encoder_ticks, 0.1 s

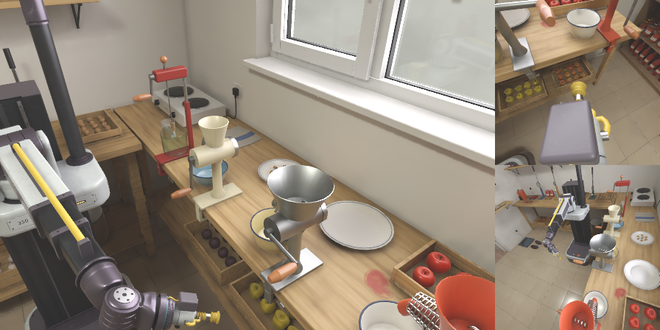R joints -9 83 77 95 69 -56 -99, 766 266 1029, 40 84 -36, 91 -32 25, 40. Torso joints 674. Camera 1165 73 1669, -70 48 -53, 56 83 -1
1944,2995,77,95,2834,1416,918,40,674

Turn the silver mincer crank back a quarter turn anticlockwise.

done
